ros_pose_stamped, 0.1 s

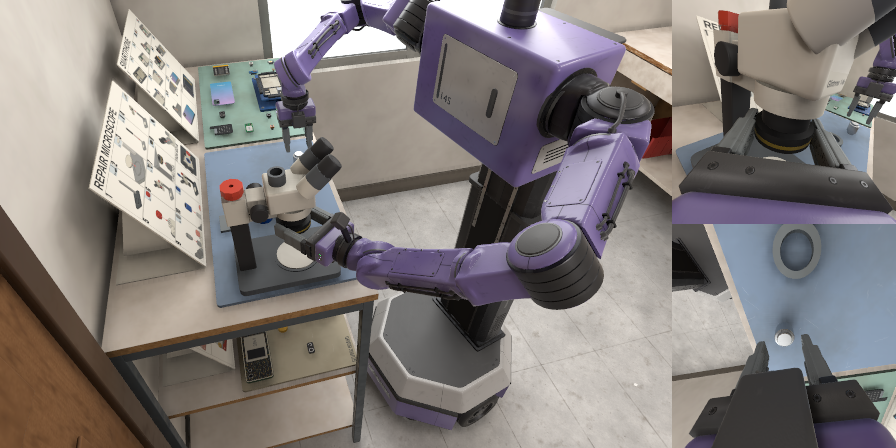R 342 -364 921, 0 0 -100, 97 -25 0, 48. L 496 -53 970, 42 -91 0, -91 -42 0, 71. Base. Camera 739 575 1607, -34 -63 -70, -88 48 0
right_pose: {position: {x: 0.3421, y: -0.3643, z: 0.9208}, orientation: {x: -0.790, y: -0.613, z: -0.001, w: 0.000}}
right_gripper: {position: 0.0483}
left_pose: {position: {x: 0.4964, y: -0.0527, z: 0.9696}, orientation: {x: 0.595, y: -0.382, z: 0.595, w: 0.381}}
left_gripper: {position: 0.0709}
base: {forward: 0.0000, left: 0.0000, turn_left: 0.000}

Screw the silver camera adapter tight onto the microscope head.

right_pose: {position: {x: 0.3432, y: -0.3649, z: 0.8927}, orientation: {x: -0.789, y: -0.615, z: -0.001, w: 0.000}}
left_gripper: {position: 0.0614}
